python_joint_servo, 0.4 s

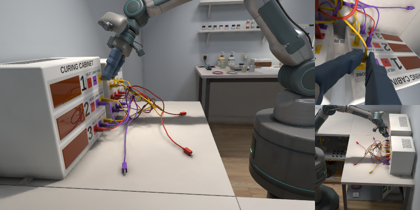R joints -24 31 79 29 48 -11, 644 376 210, 22 50 -84, -39 83 39, 12. Torso joints 38. Base. Camera 164 904 314, 45 -84 -30, -88 -47 -3
arm.servo_j([-0.426, 0.547, 1.370, 0.505, 0.837, -0.197])
arm.gripper.move(0.012)
torso.move(0.038)
base.move(0.000, 0.000, 0.000)

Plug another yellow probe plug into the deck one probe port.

arm.servo_j([-0.425, 0.580, 1.316, 0.498, 0.851, -0.184])
arm.gripper.move(0.000)
